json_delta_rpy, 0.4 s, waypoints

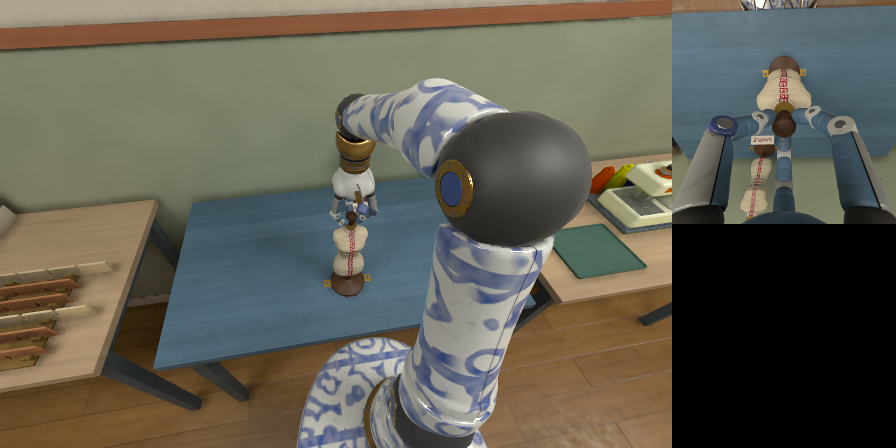R 461 33 306, 0 0 -100, 51 86 0, 22, tips 0 -19 146, 17 9 146, -16 10 146. Base. Camera 17 139 803, 65 -10 -76, -15 -99 0

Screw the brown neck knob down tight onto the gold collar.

{"arm": {"position": {"x": 0.6, "y": -0.7, "z": 1.3}, "rotation": {"roll": 0.2, "pitch": 0.1, "yaw": -47.9}, "grip": 0.05, "thumb": {"thumb_x": 0.0, "thumb_y": 14.1, "thumb_z": -6.9}, "index": {"index_x": -19.7, "index_y": -10.8, "index_z": -11.8}, "middle": {"middle_x": 18.1, "middle_y": -10.9, "middle_z": -10.9}}, "base": {"forward": -0.1, "left": 0.2, "turn_left": 0.0}}
